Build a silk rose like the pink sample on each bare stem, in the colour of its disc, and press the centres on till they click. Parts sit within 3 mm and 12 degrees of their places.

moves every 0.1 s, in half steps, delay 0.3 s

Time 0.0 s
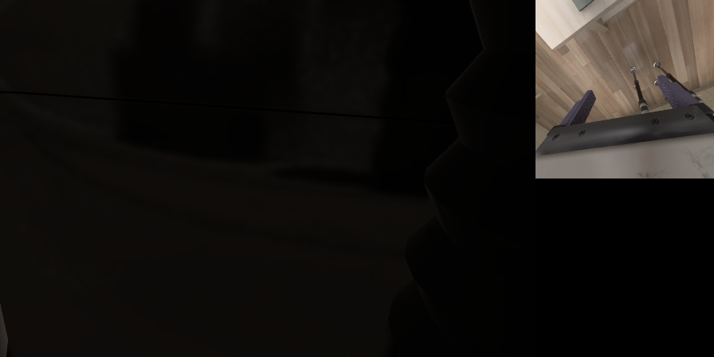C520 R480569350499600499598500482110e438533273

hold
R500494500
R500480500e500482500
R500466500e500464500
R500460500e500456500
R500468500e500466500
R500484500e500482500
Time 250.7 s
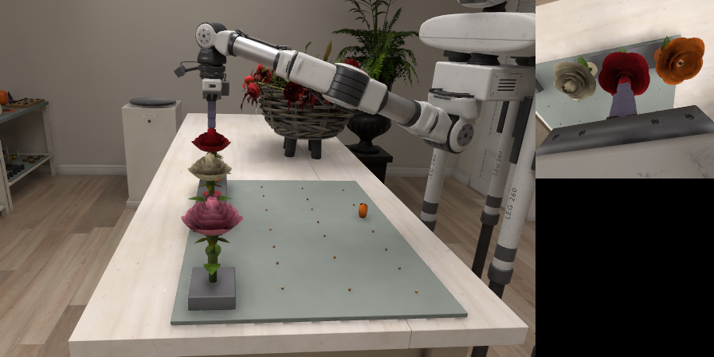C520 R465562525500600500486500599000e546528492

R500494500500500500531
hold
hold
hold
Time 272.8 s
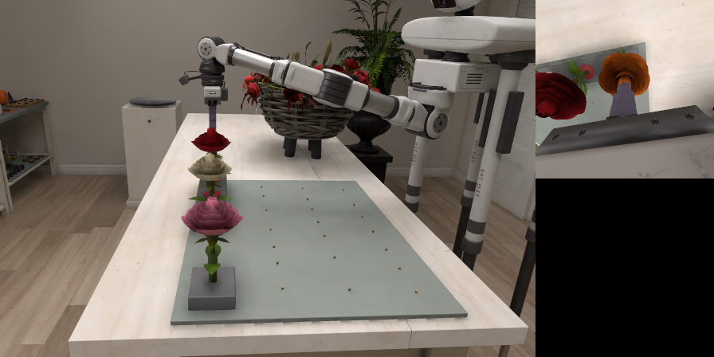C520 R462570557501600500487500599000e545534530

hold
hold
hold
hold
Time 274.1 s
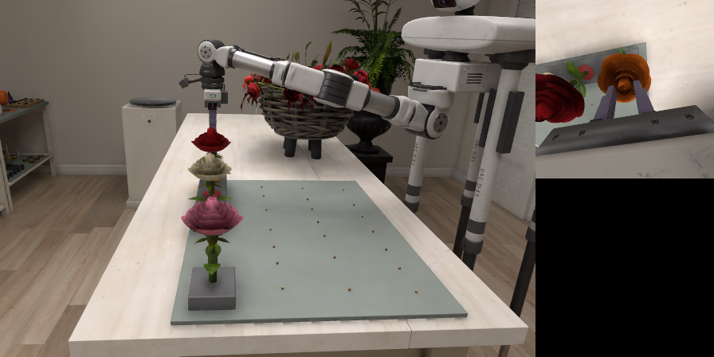C520 R462574557501600500487500599031e546534529

R500500500500500500496
hold
hold
R500500500500500500497
hold
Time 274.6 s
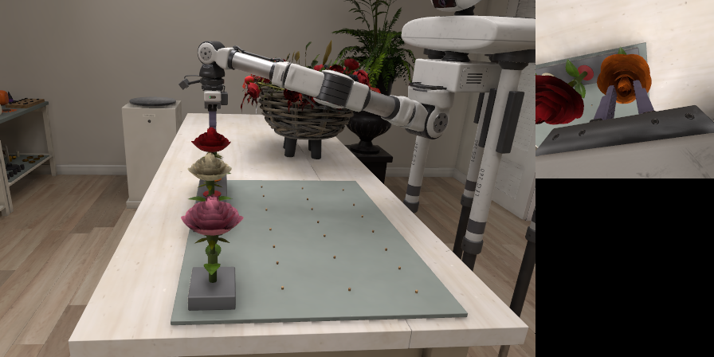C520 R462574557501600500487500599027e546534529

R500500500500500500497
hold
hold
hold
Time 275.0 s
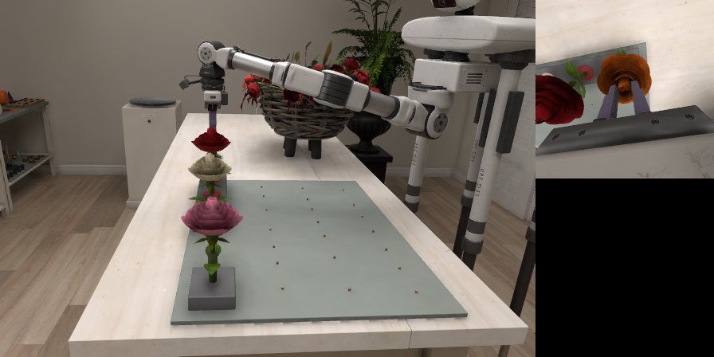C520 R462574557501600500487500599022e546534529

hold
hold
R500496500
R500494500
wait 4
R500496500499500502509
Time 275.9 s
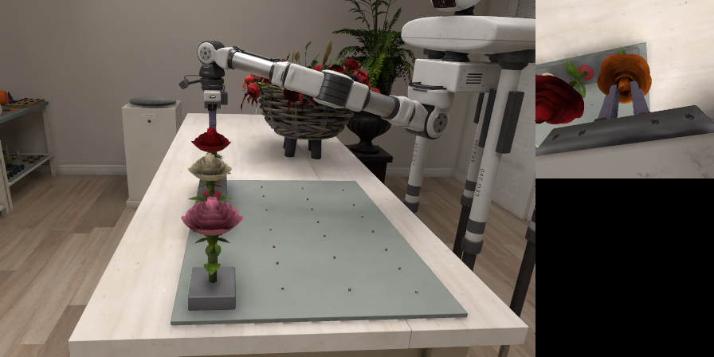C520 R462573557501600500487500599021e546534529

hold
R500498500
hold
hold
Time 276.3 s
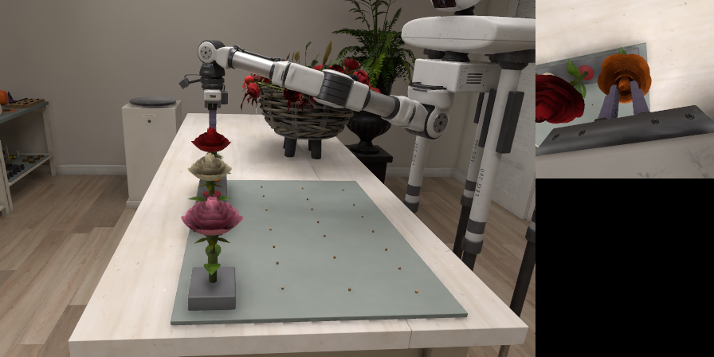C520 R462573557500600500487500599021e546534529

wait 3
R500490500
R502476501
R504460501
R509452501501500498540
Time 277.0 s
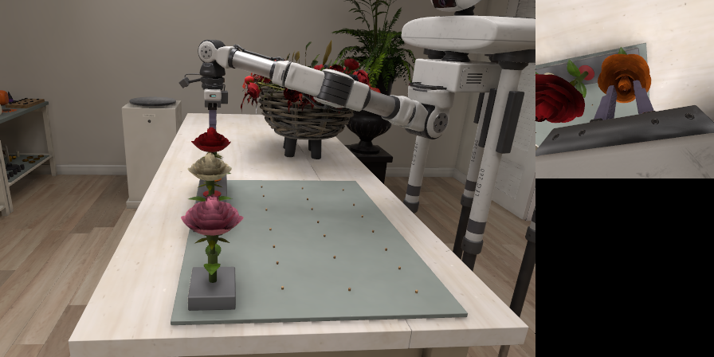C520 R462572557500600500487500599030e546534529

R520450503500500500540
R535452503500500500540
R551458505500500500540e529470460
R561468505500500500540e537472450
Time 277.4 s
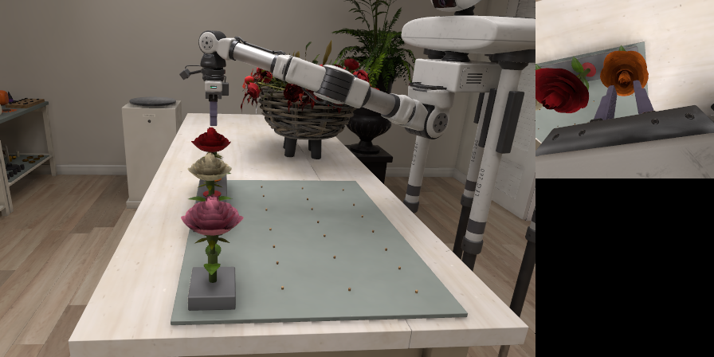C520 R464563557500600500487500599037e547530530

R561480505501500498540e535482452
R554488504501500498529
R538496505
R523500502
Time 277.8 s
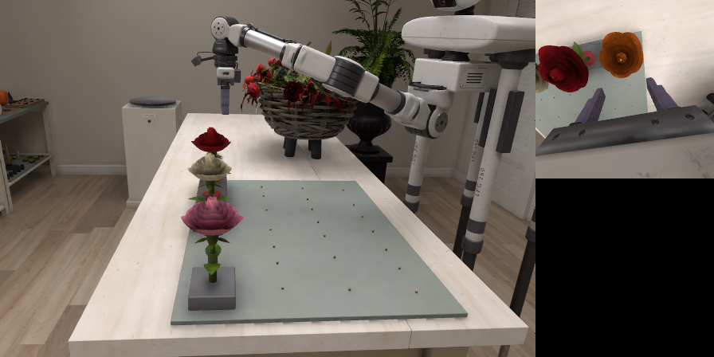C520 R476556558500600500487500599095e554524520

R512500501
hold
hold
hold
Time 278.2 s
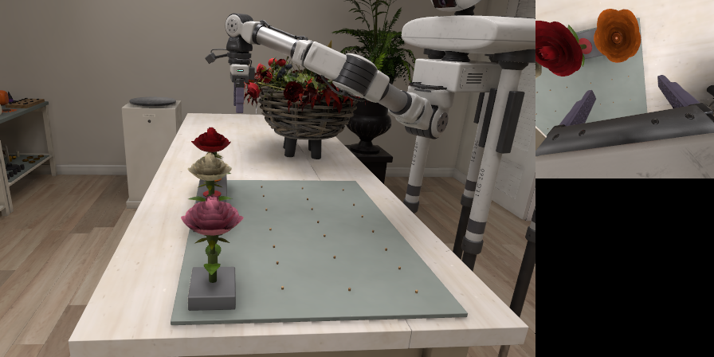C520 R482555559500600500487500599109e557524516

hold
hold
hold
hold
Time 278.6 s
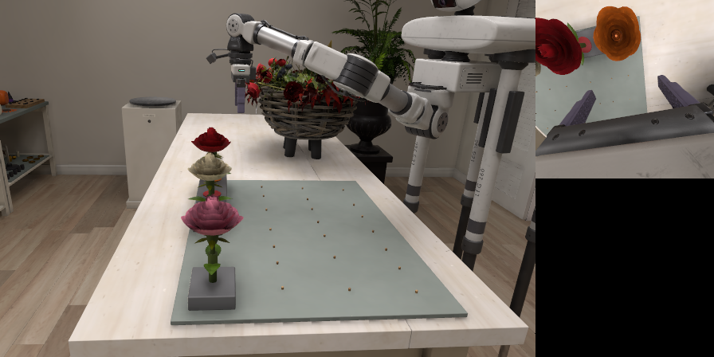C520 R482555559500600500487500599109e557524516

hold
hold
hold
hold
